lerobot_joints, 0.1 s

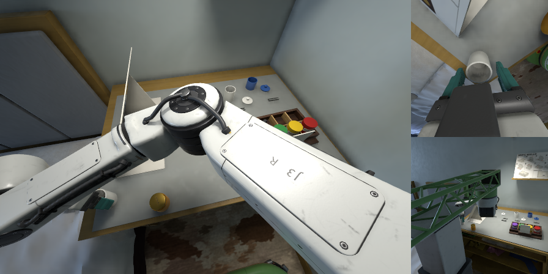R joints -21 79 -100 87 80 -79 143, 643 502 70, 0 0 -100, -55 -84 0, 74. Torso joints 436. Base. Head -12 58. Camera 510 181 543, 52 -11 -85, -21 -98 0
{"j1.pos": -20.9, "j2.pos": 79.4, "j3.pos": -100.3, "j4.pos": 87.0, "j5.pos": 79.7, "j6.pos": -79.3, "j7.pos": 143.2, "grip.pos": 78, "t1.pos": 436.2, "forward.pos": 0.0, "left.pos": 0.0, "turn_left.pos": 0.0, "pan.pos": -11.9, "tilt.pos": 58.0}

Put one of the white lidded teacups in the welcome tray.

{"j1.pos": -21.0, "j2.pos": 78.6, "j3.pos": -100.7, "j4.pos": 86.7, "j5.pos": 78.9, "j6.pos": -78.7, "j7.pos": 143.2, "grip.pos": 46, "t1.pos": 436.2, "forward.pos": -0.1, "left.pos": 0.0, "turn_left.pos": 0.0, "pan.pos": -12.0, "tilt.pos": 58.0}
